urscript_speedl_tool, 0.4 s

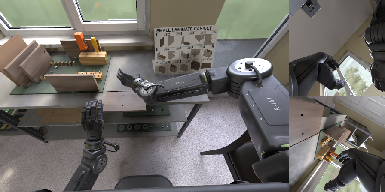R -73 415 457, 2 25 97, -100 0 2, 70, tips 13 -2 104, 18 81 105, 4 81 105, -10 82 102, -24 82 89. L -163 374 247, -4 -15 99, -13 98 14, 37, tips 12 -15 105, 18 -64 105, 3 -64 105, -10 -64 102, -23 -66 91. Base. Head -2 52. Camera 1343, 0 79 62, 100 0 0

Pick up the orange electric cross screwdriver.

speedl(in_tool([0.001, 0.002, 0.002, 0.00, 0.00, 0.00]), a=5) # right
rq_move(34) # right
set_thumb([0.000, 0.000, 0.000]) # right
set_index([0.000, 0.000, 0.000]) # right
set_middle([0.000, 0.000, 0.000]) # right
set_ring([0.000, 0.000, 0.000]) # right
set_little([0.000, 0.000, 0.000]) # right
speedl(in_tool([-0.002, 0.002, 0.002, 0.00, 0.00, 0.00]), a=5) # left
rq_move(140) # left
set_thumb([0.000, 0.000, 0.000]) # left
set_index([0.000, 0.000, 0.000]) # left
set_middle([0.000, 0.000, 0.000]) # left
set_ring([0.000, 0.000, 0.000]) # left
set_little([0.000, 0.000, 0.000]) # left
set_base([0.192, 0.192, 0.000])
set_head([0.00, 0.00])
